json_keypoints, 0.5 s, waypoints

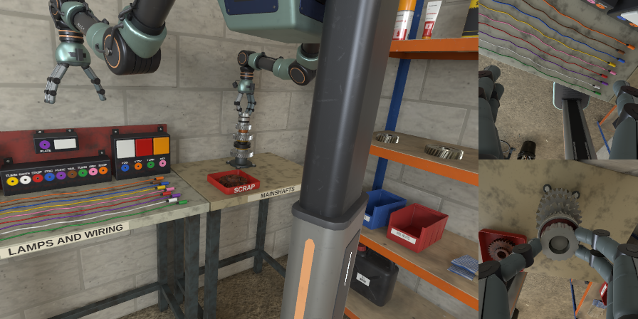R 502 -506 257, 0 0 -100, -10 -100 0, 36, tips 0 -27 144, 12 26 146, -12 26 146. L 607 186 340, 0 0 -100, 0 -100 0, 126, tips 0 75 145, 12 -74 147, -12 -74 147. Base. Camera -283 598 449, 56 -77 -30, -80 -60 6
{"right": {"points": [502.5, -505.9, 376.6, 505.0, -477.8, 256.7, 499.6, -533.5, 256.6], "thumb": [0.0, -26.7, 144.3], "index": [11.5, 26.5, 145.6], "middle": [-11.5, 26.3, 146.1]}, "left": {"points": [607.5, 186.3, 459.5, 607.3, 113.3, 339.5, 607.2, 259.4, 339.6], "thumb": [0.0, 75.1, 145.4], "index": [11.5, -74.1, 146.5], "middle": [-11.5, -74.1, 146.5]}, "base": [0.0, 0.0, 0.000]}

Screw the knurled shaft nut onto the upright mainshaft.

{"right": {"points": [503.2, -507.7, 376.1, 522.3, -499.9, 256.1, 483.7, -514.5, 256.1], "thumb": [0.0, -14.7, 141.3], "index": [11.5, 17.0, 143.6], "middle": [-11.5, 16.4, 143.6]}, "left": {"points": [607.0, 185.9, 459.8, 606.8, 112.8, 339.8, 606.8, 258.9, 339.8]}}
